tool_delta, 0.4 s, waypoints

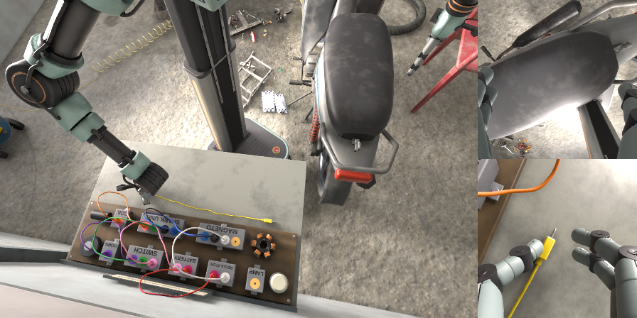R -420 815 254, -52 84 15, -21 -29 93, 29, tips 0 -24 145, 12 23 146, -12 23 146. L 500 623 589, 0 100 0, -65 0 -76, 126, tips 0 75 145, 12 -74 147, -12 -74 147. Base. Camera 844, -9 91 40, 100 10 0

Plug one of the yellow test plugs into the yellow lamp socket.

R502504493498504500501t500499500i500500500m500500500 L500500500500500500500 B500500500
